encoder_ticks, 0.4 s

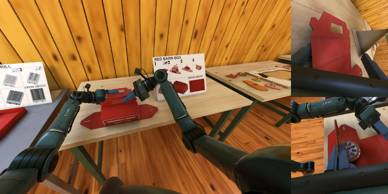R joints 44 10 -14 89 76 -94 129, 523 -31 961, 5 87 -49, 100 -2 8, 2. L joints 55 5 -18 44 -103 60 -18, 702 39 876, 43 -82 -37, -45 -55 70, 110. Torso joints 319. Base. Camera 113 -24 1263, 78 -22 -59, -27 -96 0
2548,2161,1892,3061,2916,978,3512,2,2679,2105,1841,2548,881,2729,1844,110,319,0,0,2048

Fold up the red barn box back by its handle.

2454,2197,1906,3267,2888,1013,3486,33,2681,2103,1843,2540,885,2730,1839,110,319,0,0,2048
